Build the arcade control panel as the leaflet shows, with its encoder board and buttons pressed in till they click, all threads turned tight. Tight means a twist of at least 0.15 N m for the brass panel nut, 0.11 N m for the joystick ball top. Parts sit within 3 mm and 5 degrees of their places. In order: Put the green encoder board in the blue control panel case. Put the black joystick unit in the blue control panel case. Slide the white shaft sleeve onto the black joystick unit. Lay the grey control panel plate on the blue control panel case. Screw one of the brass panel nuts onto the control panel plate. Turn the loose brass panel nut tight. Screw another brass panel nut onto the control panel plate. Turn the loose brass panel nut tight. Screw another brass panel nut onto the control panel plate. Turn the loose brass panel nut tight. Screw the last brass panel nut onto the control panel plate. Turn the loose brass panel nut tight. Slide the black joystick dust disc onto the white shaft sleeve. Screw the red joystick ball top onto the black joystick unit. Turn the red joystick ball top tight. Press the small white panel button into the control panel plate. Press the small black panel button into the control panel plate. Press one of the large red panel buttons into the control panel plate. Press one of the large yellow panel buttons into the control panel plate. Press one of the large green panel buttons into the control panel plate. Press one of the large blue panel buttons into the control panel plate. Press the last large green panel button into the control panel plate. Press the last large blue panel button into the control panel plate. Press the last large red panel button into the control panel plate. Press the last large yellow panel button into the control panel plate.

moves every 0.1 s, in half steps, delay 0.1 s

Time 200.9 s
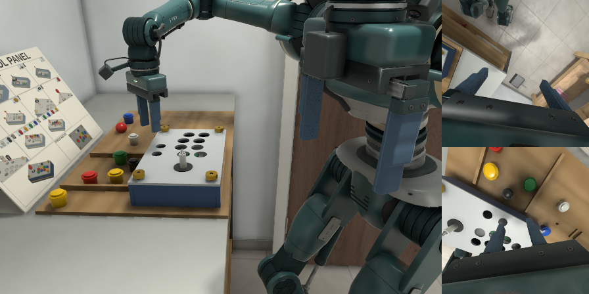C525 R454576444499600500428499569045e490506509 L530538327500600501532501405110e588509286

R444518584500434500500e519514535
R444516584500434500500e516508527
R445516585500432500500
R445518585502432501500
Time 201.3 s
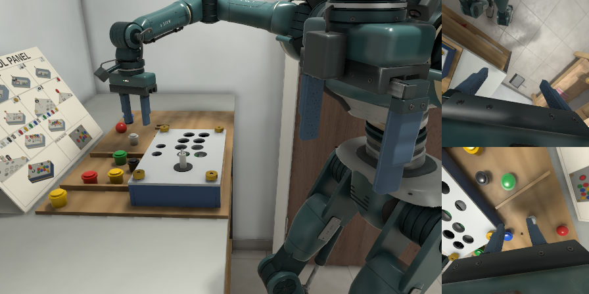C525 R442579463500600501404500527045e493509516 L530538327500600501532501405110e588509286

R444518584502434501500
R444516584500434500500
R444516584500434500500
R445516581502436501500
